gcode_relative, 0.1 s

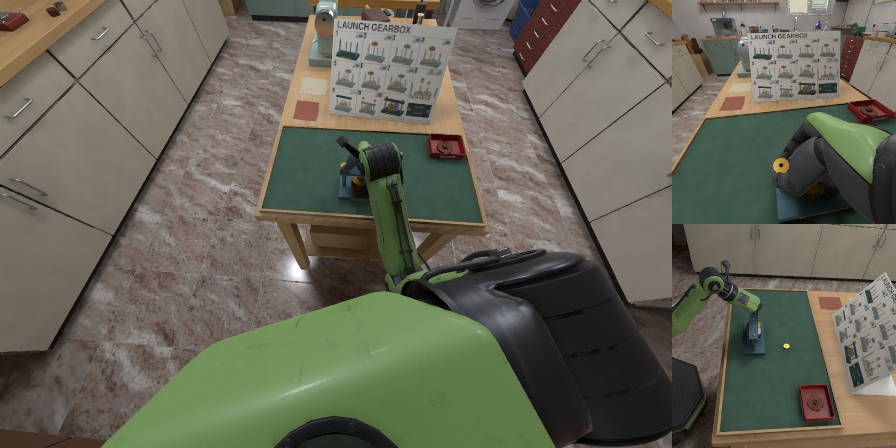R 534 -175 127, 33 43 -84, 70 -71 -9, 9, tips 14 30 124, 15 64 126, 6 44 64, -10 41 57. Base. Camera 111 -18 639, 43 -13 -89, -29 -96 0

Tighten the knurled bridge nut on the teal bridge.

G91 G1 X0.5 Y0.2 Z-0.4 A0.1 B-0.2 C-0.1 S10.2
M100 (thumb) -0.5 -2.2 0.2
M100 (index) -0.3 2.5 0.2
